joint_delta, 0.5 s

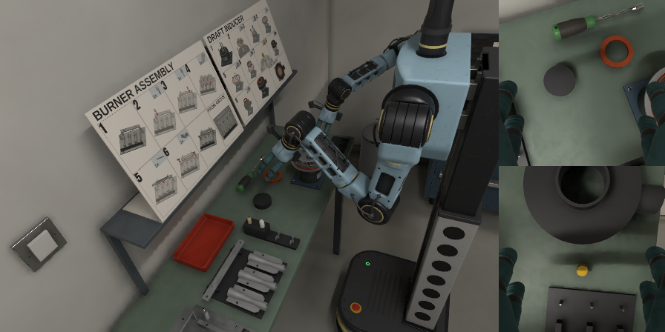R joints 31 67 -62 125 40 -68 145, 414 -240 67, 34 3 -94, 10 -100 0, 112, tips 18 -66 131, 19 65 131, -19 66 131, -19 -66 131. L joints 1 -4 -11 134 2 -105 82, 439 139 179, 46 -18 -87, -34 -94 1, 112, tips 19 66 131, 19 -66 131, -19 -66 131, -19 65 131. Torso joints 781. Base. Camera 44 921 876, 43 -66 -62, -88 -45 -13

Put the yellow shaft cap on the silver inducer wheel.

R493496496496488502507500i500500500m500501500r500500500 L512510580505518491492500i500500500m500500500r500500500 B500500500
